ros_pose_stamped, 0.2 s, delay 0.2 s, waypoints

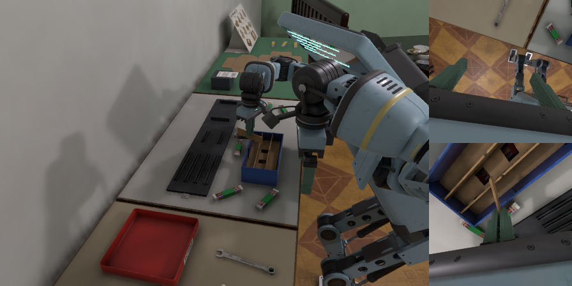R 472 -131 115, 1 -1 -100, 52 85 -1, 2. L 314 357 330, 0 0 -100, 0 -100 0, 110. Base. Camera 392 938 781, 17 -82 -55, -98 -18 -4
right_pose: {position: {x: 0.4718, y: -0.1307, z: 0.1153}, orientation: {x: 0.273, y: 0.962, z: -0.005, w: 0.004}}
right_gripper: {position: 0.0020}
left_pose: {position: {x: 0.3139, y: 0.3575, z: 0.3302}, orientation: {x: 1.000, y: 0.001, z: 0.000, w: 0.000}}
left_gripper: {position: 0.1100}
base: {forward: 0.0000, left: 0.0000, turn_left: 0.000}

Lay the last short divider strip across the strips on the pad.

right_pose: {position: {x: 0.4357, y: -0.1023, z: 0.1182}, orientation: {x: 0.128, y: 0.992, z: -0.003, w: 0.000}}
right_gripper: {position: 0.0000}
left_pose: {position: {x: 0.3138, y: 0.3574, z: 0.3302}, orientation: {x: 1.000, y: 0.001, z: 0.000, w: 0.000}}
base: {forward: 0.0000, left: 0.0002, turn_left: 0.000}
